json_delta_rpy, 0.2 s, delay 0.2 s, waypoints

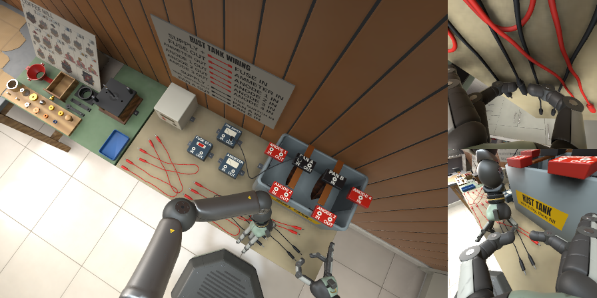R 456 -125 932, 56 75 -35, 79 -61 -5, 22, tips 0 -21 129, 23 99 133, 0 19 131, -23 103 129. L 445 24 761, -28 -30 -91, 85 -53 -9, 15, tips 0 17 126, 23 -103 129, 0 -15 130, -23 -103 129. Base. Camera 411 183 1969, 23 14 -96, 50 -87 -1

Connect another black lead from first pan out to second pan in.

{"right": {"position": {"x": 0.1, "y": 0.7, "z": 0.9}, "rotation": {"roll": 0.2, "pitch": -0.5, "yaw": 0.0}, "thumb": {"thumb_x": 0.0, "thumb_y": -0.6, "thumb_z": -0.4}, "index": {"index_x": 0.0, "index_y": 3.5, "index_z": -3.4}, "middle": {"middle_x": 0.0, "middle_y": 1.7, "middle_z": 0.2}, "ring": {"ring_x": 0.0, "ring_y": -0.1, "ring_z": 0.1}}, "left": {"position": {"x": -3.5, "y": 3.3, "z": -5.4}, "rotation": {"roll": 0.4, "pitch": 0.5, "yaw": 0.1}, "grip": 0.05, "thumb": {"thumb_x": 0.0, "thumb_y": -2.7, "thumb_z": 2.5}, "index": {"index_x": 0.0, "index_y": -1.2, "index_z": -0.3}, "middle": {"middle_x": 0.0, "middle_y": 7.2, "middle_z": 0.1}, "ring": {"ring_x": 0.0, "ring_y": -1.2, "ring_z": -0.3}}, "base": {"forward": 0.0, "left": -0.3, "turn_left": 0.0}}
